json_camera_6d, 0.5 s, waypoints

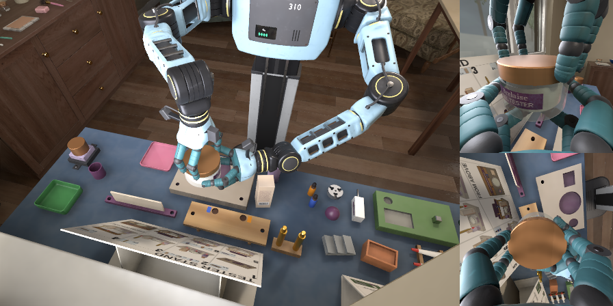R -71 14 650, 0 63 77, 49 -67 55, 76, tips 19 -44 131, 19 48 131, -19 49 132, -19 -45 131. L -66 46 695, -98 16 -12, -20 -75 63, 84, tips 18 48 130, 19 -52 131, -19 -6 124, -19 6 124. Base. Camera 792, 0 -63 -77
{"right": {"position": [-0.071, 0.014, 0.650], "rotation": [-0.870, -0.381, 0.313, 0.493, -0.672, 0.552], "gripper": 0.076, "thumb": [0.019, -0.044, 0.131], "index": [0.019, 0.048, 0.131], "middle": [-0.019, 0.049, 0.132], "ring": [-0.019, -0.045, 0.131]}, "left": {"position": [-0.066, 0.046, 0.695], "rotation": [-0.003, -0.638, -0.770, -0.200, -0.754, 0.626], "gripper": 0.084, "thumb": [0.018, 0.048, 0.130], "index": [0.019, -0.052, 0.131], "middle": [-0.019, -0.006, 0.124], "ring": [-0.019, 0.006, 0.124]}, "base": [0.000, 0.000, 0.000]}

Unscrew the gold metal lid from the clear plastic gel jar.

{"right": {"position": [-0.071, 0.012, 0.650], "rotation": [-0.751, 0.514, -0.415, -0.660, -0.581, 0.476], "gripper": 0.061, "thumb": [0.018, -0.012, 0.126], "index": [0.021, -0.004, 0.118], "middle": [-0.017, -0.002, 0.120], "ring": [-0.017, 0.004, 0.117]}, "left": {"position": [-0.066, 0.047, 0.694], "rotation": [-0.004, -0.633, -0.774, -0.199, -0.758, 0.621], "gripper": 0.070, "thumb": [0.019, 0.008, 0.122], "index": [0.019, 0.005, 0.117], "middle": [-0.019, 0.005, 0.118], "ring": [-0.019, -0.005, 0.118]}, "base": [0.000, 0.000, 0.000]}
